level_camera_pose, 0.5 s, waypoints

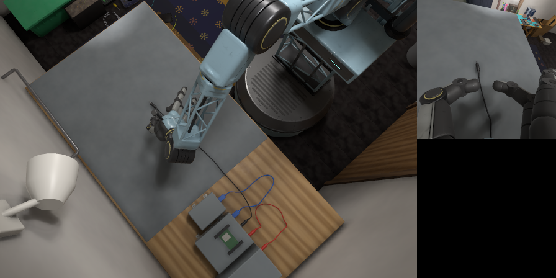R -175 1116 332, -31 68 67, 82 -17 55, 24, tips 0 -25 158, 30 119 162, 0 22 160, -30 125 157. Camera 1207, 0 98 20, 100 0 0
R456779333469568567582483555024t500500500i500500500m500500500r500500500

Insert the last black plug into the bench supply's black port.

R451785337476569568588486546024i500506494r500501500
